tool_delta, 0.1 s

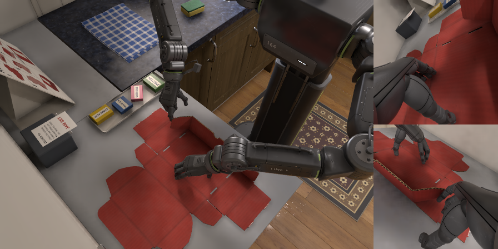R -5 803 612, 34 94 -10, -50 9 -86, 45, tips 12 0 101, 12 78 102, 6 37 62, -8 34 55, -18 33 50. L 41 827 402, -2 100 0, 98 2 -21, 79, tips 13 6 103, 17 -85 105, 3 -86 105, -10 -86 102, -24 -85 87. Base. Camera 841, 2 82 57, 100 -2 0

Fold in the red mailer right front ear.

R523526506500500500501t500500500i500501500m500500500r500501500l501500500 L501502511498501500485t502496501i500500500m502509502r500500500l500499500
